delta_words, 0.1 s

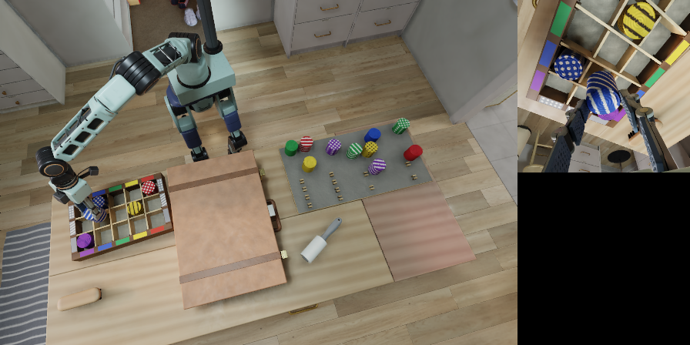R -624 957 238, -12 96 -27, 90 0 -43, 54. Base. Camera 1116, -1 93 37, 100 1 0

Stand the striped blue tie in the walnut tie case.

R left 9 down 14 near 4 cw 1 close 6 B500500500
